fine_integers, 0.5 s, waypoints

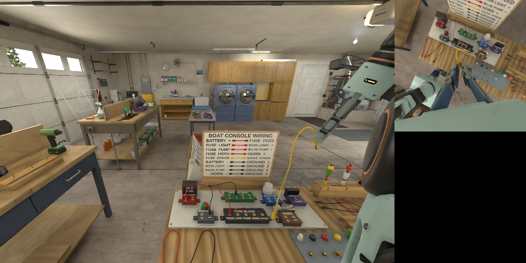R 389 -214 538, 26 22 -94, 64 -77 0, 10. Base. Camera 13 136 683, 94 1 -34, 1 -100 0
38851,-21389,53752,-28058,-10066,-4972,1033,0,0,0

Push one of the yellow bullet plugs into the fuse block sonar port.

38851,-21388,53761,-28056,-10066,-4978,0,3,-3,3
